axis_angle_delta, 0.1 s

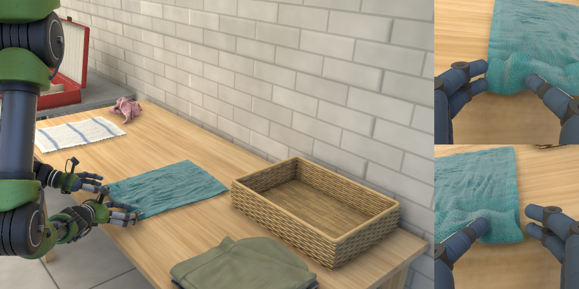R 338 -91 35, 94 -1 -34, -3 -100 -4, 40, tips 0 -29 146, 12 28 147, -12 28 146. L 336 124 35, 93 -3 -38, -3 -100 1, 41, tips 0 29 145, 12 -29 147, -12 -28 147. Base. Camera -159 -1152 777, 57 72 -41, 79 -61 2

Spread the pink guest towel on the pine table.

right position: -0.1 -0.3 0.0; rotation: -0.20 -0.96 -0.19 0.1; gripper: 4.0; thumb: 0.0 0.1 0.0; index: 0.0 0.1 0.0; middle: 0.0 0.1 0.0
left position: -0.1 0.3 -0.1; rotation: 0.02 -0.94 -0.33 0.1; gripper: 4.0; thumb: 0.0 0.0 0.0; index: 0.0 0.0 0.0; middle: 0.0 0.0 0.0
base: 0.0 0.0 0.0
